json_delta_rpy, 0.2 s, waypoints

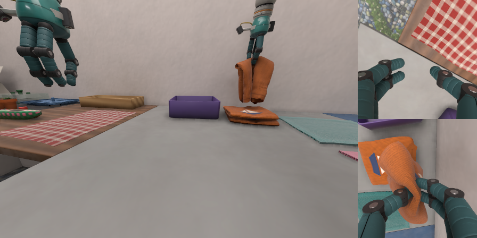R 648 -467 232, 12 -6 -99, 87 -47 13, 0, tips 0 -11 145, 12 5 147, -12 6 145. L 525 160 155, -1 0 -100, 100 -2 -1, 39, tips 0 29 146, 12 -28 146, -12 -28 146. Base. Head -14 17. Camera 185 -23 148, 93 -24 -30, -25 -97 0

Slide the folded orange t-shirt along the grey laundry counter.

{"right": {"position": {"x": -1.1, "y": -0.8, "z": 0.5}, "rotation": {"roll": 0.4, "pitch": 0.9, "yaw": 0.0}, "thumb": {"thumb_x": 0.0, "thumb_y": 27.2, "thumb_z": -16.2}, "index": {"index_x": 0.0, "index_y": -22.5, "index_z": -13.3}, "middle": {"middle_x": 0.0, "middle_y": -18.9, "middle_z": -10.4}}, "left": {"position": {"x": -0.1, "y": -0.3, "z": 0.1}, "thumb": {"thumb_x": 0.0, "thumb_y": 0.3, "thumb_z": 0.1}, "index": {"index_x": 0.0, "index_y": -0.1, "index_z": -0.1}, "middle": {"middle_x": 0.0, "middle_y": 0.3, "middle_z": 0.1}}, "base": {"forward": 0.1, "left": 0.0, "turn_left": 0.0}}
